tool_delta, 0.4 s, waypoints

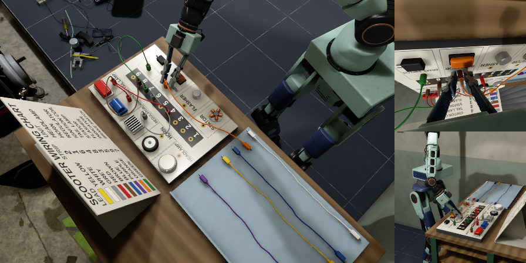R -95 889 595, -36 76 -53, 83 1 -55, 21. Base. Camera 945, 1 91 41, 100 -1 0

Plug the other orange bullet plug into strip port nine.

R498502476500500500499 B499499500
